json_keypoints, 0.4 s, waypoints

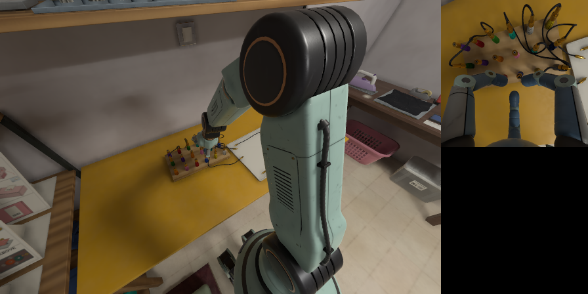R 487 -39 161, 42 -1 -91, -69 -65 -32, 26, tips 0 -21 133, 18 11 133, -18 10 133. Base. Head -34 49. Camera 37 166 713, 55 -37 -75, -56 -83 0
{"arm": {"points": [435.6, -38.6, 270.1, 502.6, -24.3, 168.9, 470.7, -54.4, 154.1], "thumb": [0.0, -21.2, 132.8], "index": [18.5, 10.6, 132.7], "middle": [-18.3, 10.3, 132.6]}, "base": [0.0, 0.0, 0.000], "head": [-0.594, 0.851]}

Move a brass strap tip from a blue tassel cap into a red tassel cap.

{"arm": {"points": [487.2, -41.5, 249.1, 503.1, -26.3, 128.8, 469.7, -58.8, 129.4], "index": [18.4, 10.6, 132.8], "middle": [-18.3, 10.3, 132.7]}, "base": [-0.1, 0.1, 0.000], "head": [-0.593, 0.851]}
